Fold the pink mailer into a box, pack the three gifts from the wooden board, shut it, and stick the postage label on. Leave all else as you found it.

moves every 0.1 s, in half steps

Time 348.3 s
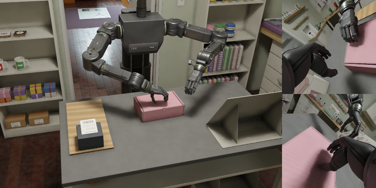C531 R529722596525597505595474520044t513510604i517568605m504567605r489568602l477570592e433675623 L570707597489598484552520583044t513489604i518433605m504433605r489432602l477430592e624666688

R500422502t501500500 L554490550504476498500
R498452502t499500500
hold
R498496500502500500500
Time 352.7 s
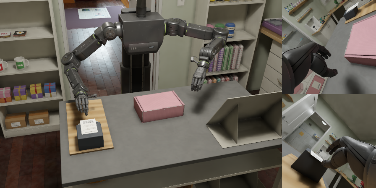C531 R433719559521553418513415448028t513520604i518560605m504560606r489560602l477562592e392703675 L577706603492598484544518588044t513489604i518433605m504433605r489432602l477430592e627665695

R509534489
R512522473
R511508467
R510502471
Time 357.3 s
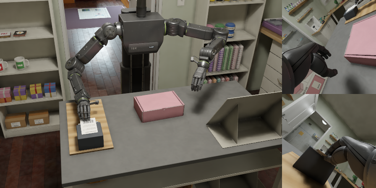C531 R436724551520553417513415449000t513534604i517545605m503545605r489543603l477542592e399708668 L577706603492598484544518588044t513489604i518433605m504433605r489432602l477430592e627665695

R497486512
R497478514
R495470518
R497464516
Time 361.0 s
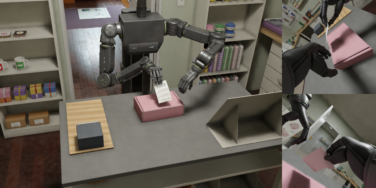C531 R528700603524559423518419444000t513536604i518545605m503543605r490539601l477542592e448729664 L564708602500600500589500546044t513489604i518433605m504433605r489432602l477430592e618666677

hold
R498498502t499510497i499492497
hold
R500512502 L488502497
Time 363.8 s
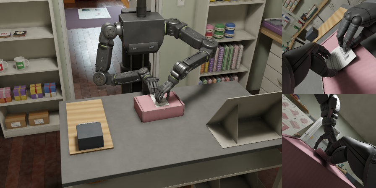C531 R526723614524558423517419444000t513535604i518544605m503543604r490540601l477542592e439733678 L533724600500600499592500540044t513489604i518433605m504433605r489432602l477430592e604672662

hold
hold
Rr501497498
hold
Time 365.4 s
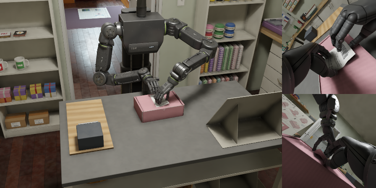C531 R526723613524558423517419444018t512524603i518555605m503555605r490554602l477557592e439733678 L532725600500600500592500540044t513489604i518432605m504433605r489432602l477430592e604673662

Rt501493501m500501500
hold
Rt500493502
R501498512
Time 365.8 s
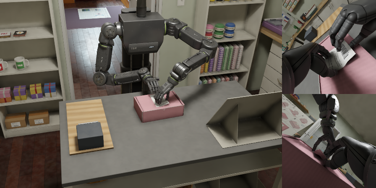C531 R526723613524558422517419444019t513524603i518555605m503556605r490556602l477558592e439733678 L532726600500600500592500540044t513489604i518432605m504433605r489432602l477430592e604673662

R506494526t500493502
R503490538
R492490545
R465478533t501496501
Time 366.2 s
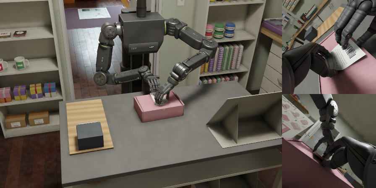C531 R526721618524559423517419444024t512519605i518555605m503556605r490556602l477558592e439733680 L533726600500600500592500540044t513489604i517432605m504433605r489432602l477430592e604673662

R430460508
R414454483502496500500t501500500 L496494504
R417462467502492502500t500502500 L495482508i500501500
R430472460504486504500t500503500 L492476523
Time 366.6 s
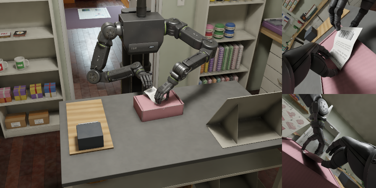C531 R514715617526559424519420444026t513518605i518555605m503556605r490556602l477558592e426730679 L532725600500600500592500540044t513489604i517432605m504433605r489432602l477430592e604673662

R440478457504484504500t500504500 L485482543
R444478456504482504500t500504500 L486498547
R444480458504482504500 L491516533
R444480458506484503500t500503499 L495522516
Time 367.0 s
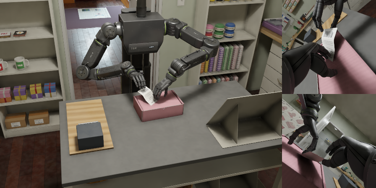C531 R504712610532562429527422444021t513522605i518555605m503556605r490556602l477558592e411720672 L530724607500600499592500540044t513489604i517432605m504433605r489432602l477430592e607672664

R444480456506484503500
R444480456506484502500t499502499 L498500504
R444480456504482502500 L499486510
R444480458504482504500 L494478523
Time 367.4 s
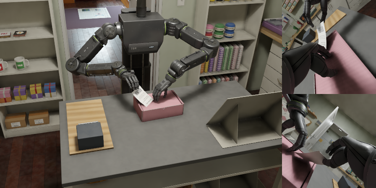C531 R494709602538565435534424444019t513524604i518555605m503556605r490556602l477558592e398706667 L530725608500600500592500540044t513489604i517433605m504433605r489432602l477430592e607673665

R444478458504482504500t499500500 L487482541e511484507
R444480458506482503500e445398486 L488498545
R444478456506482503500t500499500e453396486 L491516533
R444482456506482503500e461400489 L497522514
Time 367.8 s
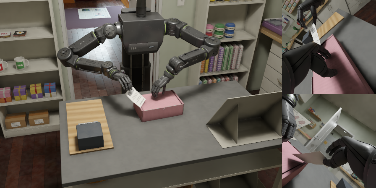C531 R485705595544568442542427446019t512524604i518555605m503556605r490556602l477558592e388688665 L528724614500600499592500540044t513489604i517433605m504433605r489432602l477430592e609671666

R444482456504484504500e472418496
R453484464504486502500t500499500e482444501
R472490480502492502500e490468501
hold
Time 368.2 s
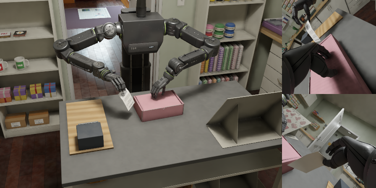C531 R477703589548571448547429448020t512523604i518555605m503556605r490556602l477558592e384677665 L528725614500600500592500540044t513489604i517433605m504433605r489432602l477430592e609672666

R498498500
Rt501500501 Li500499500
Lt500499501
hold
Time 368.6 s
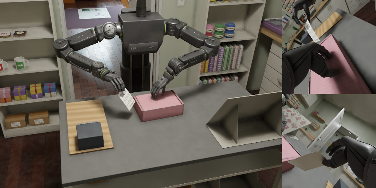C531 R476703588548571448548429448021t513523605i518555605m503556605r490556602l477558592e384676665 L528725614500600500592500540044t513489604i517433605m504433605r489432602l477430592e609672666

L500492502i501499501
L502476502
L510450501498490502500
Rt500500499 L524424500496476504500i500501499
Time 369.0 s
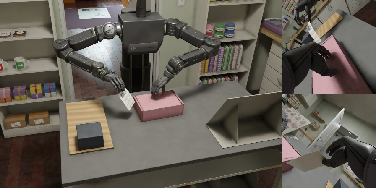C531 R476703588548571448548429448020t513523605i518555605m503556605r490556602l477558592e384676665 L528722614500600500591500541044t513489605i518432606m504433605r489432602l477430592e609670667

L548422498495466506500t500500499i499501499
L578434496493460507500
L600456494493458507500e554476570
L610468491493458507500t500501500
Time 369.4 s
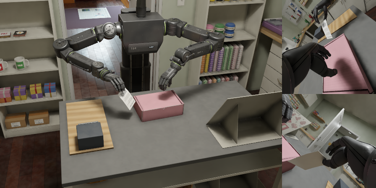C531 R476703588548571448548429448020t513523604i518555605m503556605r490556602l477558592e384676665 L539710613497600495579505560043t513488604i517433605m504433605r489432602l477430592e617665676

L614474491493458507500
L614476491495458506500
L614478491495458506500
L612478491493458507500
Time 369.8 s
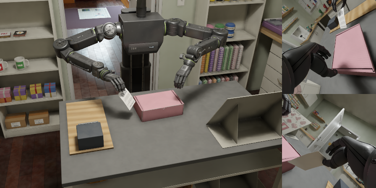C531 R477703588548571448548429448020t513523604i518555605m503556605r490556602l477558592e384676665 L559706610494599490561511578044t513489604i517433605m504433605r489432602l477430592e625663689

L612478491493458507500
Rt499500500 L612478491492458505500
L586484493494468504500
L548490498
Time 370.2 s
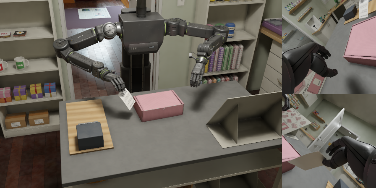C531 R477703588548571448548429448020t512523604i518555605m503556605r490556602l477558592e384676665 L578702608493599484540517590044t513489604i517433605m504433605r489432602l477430592e629663700

hold
Rt500500501
hold
hold
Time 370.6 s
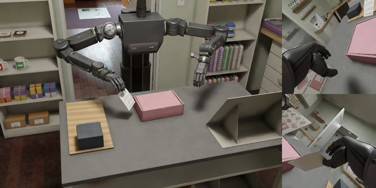C531 R477703588548571448548429448021t512523605i518555605m503556605r490556602l477558592e384676665 L580702608493598484538518591044t513489604i517433605m504433605r489432602l477430592e629663701

hold
Rt501501500
hold
hold
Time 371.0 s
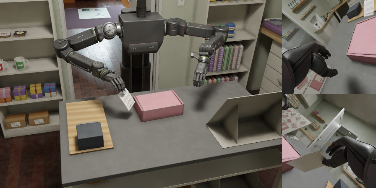C531 R477703588548571448548429448020t513523605i518555605m503556605r490556602l477558592e384676665 L580702608493598484538517591044t513489604i517433605m504433605r489432602l477430592e629663701

Rt500500499
R500498502
R502482504 L496500500502506498500
R506462505 L492502499502512498500
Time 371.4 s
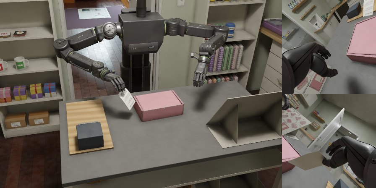C531 R477702588548571448548429448020t513523604i518555605m503556605r490556602l477558592e384676665 L580702608494599484539517591044t513489604i517433605m504433605r489432602l477430592e629663701

R513448507500502500500 L488504495504516498500
R519448509498506500500 L488504495502516498500e496494478
R525452512496510500500e508448469 L486504495502518496500
R538462517494516500500e522452452 L486504497502518496500
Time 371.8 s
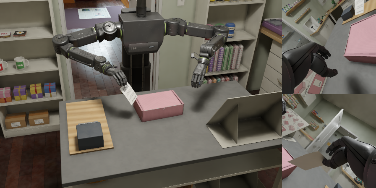C531 R480694589546570446546429447020t513523604i518555605m503556605r490556602l477558592e384667661 L578703607494599486548515587044t513489604i517433605m504433605r489432602l477430592e628662698

R552472522492524501500e535458433 L486506497504520496500
R562484527490530503500e555478415 L484506495504522498500
R569494529488534503500e574498402 L483506493506524498500
R571500530488534503500 L483506493504524496500
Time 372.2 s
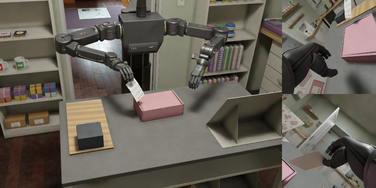C531 R489690593536567435537426444020t513523604i518555605m503556605r490556602l477558592e392663648 L575704606494599490559512580044t513489604i517433605m504433605r489432602l477430592e627663694

R573502530488534503500 L483504493504522496500
R573502534490524501500e601588430 L486504495504518496500
R554500528492518501500e575656482 L490502499502514498500
R536500519494514500500e555696530 L490502501502510498500
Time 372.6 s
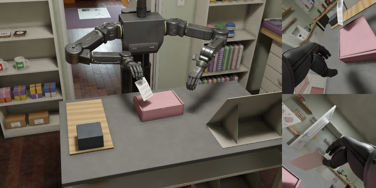C531 R502690597525563427530423443020t513523604i518555605m503556605r490556602l477558592e408675635 L573705605496600493568508573044t513489604i517433605m504433605r489432602l477430592e625663690

R515502509496516500500t500500501e555696558 L490500501502508498500
R510504505496516500500e563670565 L492500501502508498500
R510506505496516500500e569642565 L494502498502508500500
R527506510492520499500e604640574 L492502497502512500500
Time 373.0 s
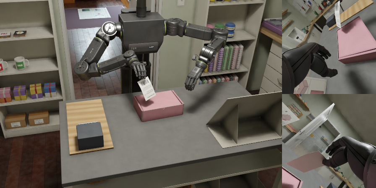C531 R505691599518562424525422442020t513523605i518555605m503556605r490556602l477558592e419705644 L571706604496600494572507569044t513489604i517433605m504433605r489432602l477430592e625663688

R545508516490526501500e642640589 L488504495502516498500
R560512521488534501500e664622597 L484506495504520496500
R564516525488536501500e662590593 L482506495504522496500
R566518527488536501500t500500499e647558586 L482506495504522496500
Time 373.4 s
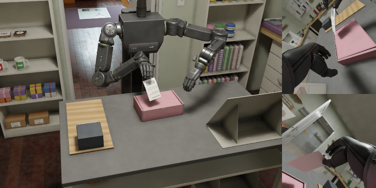C531 R514692601504558419516419443020t513523605i518555605m503556605r490556602l477558592e444726658 L569707603497600496579504561044t513489604i517433605m504433605r489432602l477430592e623664684

R566522527488536503500e633536577 L482506495504522496500
R566522527490530503500e616520571 L480506496504522496500
R566522527492524503500e597508556 L479506494504522496500
R550516520494514500500e567500537 L484504495504518496500
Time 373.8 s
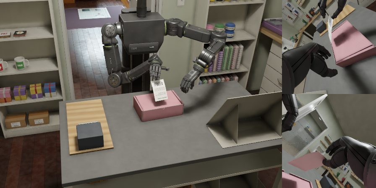C531 R526696605488553416506416446020t513523604i518555605m503556605r490556602l477558592e465731671 L566708602499600499587501550044t513489604i517433605m504433605r489432602l477430592e620665679

R527510512 L490500497502510498500
hold
L496498502
R498498502500500500500
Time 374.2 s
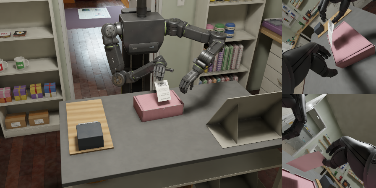C531 R529697607485552416505415447020t513523604i518555605m503556605r490556602l477558592e470731673 L565708602500600500589500546044t513489604i517433605m504433605r489432602l477430592e619665677

hold
hold
Rt500499500
hold
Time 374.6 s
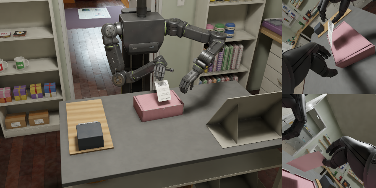C531 R530697607485552416505415447020t513523604i518555605m503556605r490556602l477558592e470731673 L566709602500600500589500546044t513489604i517433605m504433605r489432602l477430592e619665677

R494512502 L488500499
R494536504 L469506494500502500500
R493550509 L451512490500504500500
R489548517 L441514487500504500500
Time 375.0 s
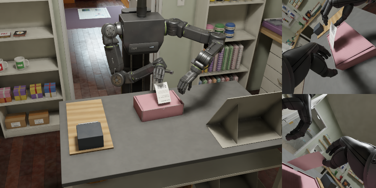C531 R529702607485552416505415447021t513522604i518555605m503556605r490556602l477558592e467732674 L562710601500600500589500545044t513489604i517433605m504433605r489432602l477430592e617666675

R488538523t500501501 L439514485500504500500e471504462
R488532527 L439514485500504500500e471500464
R490532529e491512541 L441514485500504500500
R490536527e492512549 L441514485498504500500
